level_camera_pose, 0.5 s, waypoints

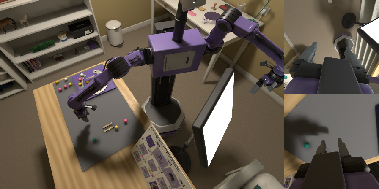R -400 960 477, 0 100 1, -15 -1 99, 41. L 657 754 531, 0 100 0, -98 0 -19, 94. Base. Camera 1060, -2 83 56, 100 3 0
R400740369500600501485499599041 L664688383500600500402500481094 B500500500

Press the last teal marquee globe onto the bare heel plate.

R413744340500600500485500599041
